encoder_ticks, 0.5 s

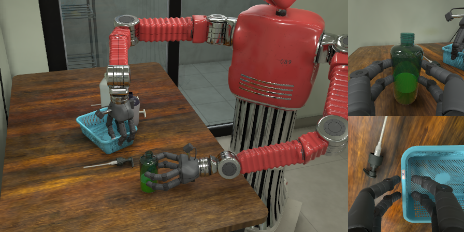R joints 100 60 -99 94 -90 82 -35, 547 -381 53, 0 0 -100, -37 -93 0, 20, tips 18 -18 147, 18 18 147, -18 18 147, -18 -18 147. L joints 72 9 -89 67 -132 -6 -71, 668 -195 62, 47 -88 -13, -88 -47 0, 49, tips 18 33 146, 18 -32 146, -18 -32 146, -18 33 146. Torso joints 318. Camera 1435 248 784, -78 -37 -51, -45 89 3
3181,2734,921,3118,1023,2981,1655,20,18,-18,147,18,18,147,-18,18,147,-18,-18,147,2864,2156,1035,2809,541,1978,1242,49,18,33,146,18,-32,146,-18,-32,146,-18,33,146,318

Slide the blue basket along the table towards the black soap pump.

3216,2741,939,3149,1011,3017,1691,45,18,-31,147,18,31,147,-18,31,147,-18,-31,147,2864,2156,1036,2810,541,1978,1241,34,18,16,142,18,-7,139,-18,-7,138,-18,8,139,319
